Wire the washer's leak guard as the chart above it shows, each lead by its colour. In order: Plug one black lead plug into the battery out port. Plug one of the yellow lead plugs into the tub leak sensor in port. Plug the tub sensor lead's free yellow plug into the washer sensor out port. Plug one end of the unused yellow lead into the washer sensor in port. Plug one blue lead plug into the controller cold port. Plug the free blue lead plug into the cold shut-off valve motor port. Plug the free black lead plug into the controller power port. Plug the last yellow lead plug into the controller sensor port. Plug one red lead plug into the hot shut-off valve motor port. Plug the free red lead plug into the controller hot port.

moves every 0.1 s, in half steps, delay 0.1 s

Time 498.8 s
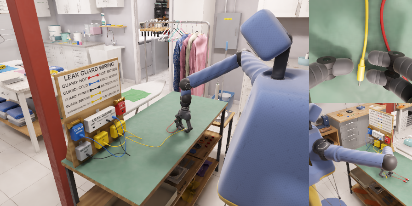C524 R553712593497600504445495584019t500478657i515520660m485520660e651582609

hold
hold
Rt500504501i500496500m500496500
Rm500495500
Rt500504501i500495500
Rt500503501i500495500m500495500
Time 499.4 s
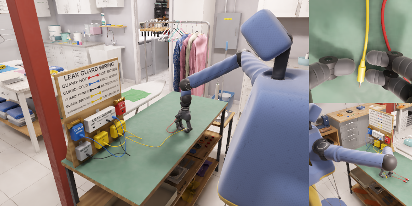C524 R553712593497600504445495584012t500482657i515516660m485516660e651583609

Ri500495500m500495500
R502500499t500502501i500495500
Rt500502501i500495500m500495500
Rt500498501i500495500m500499500
Ri500495500m500501500
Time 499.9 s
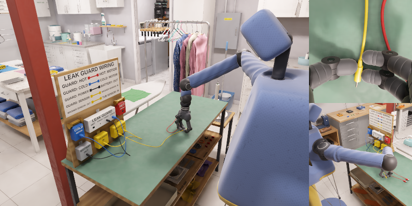C524 R553712593497600504445495584005t500484658i515510660m485512660e651583609

Ri500495500m500501500
Ri500495500
Ri500495500
Rt500504499i500497498m500496498
Rt500514493i500489493m500488494
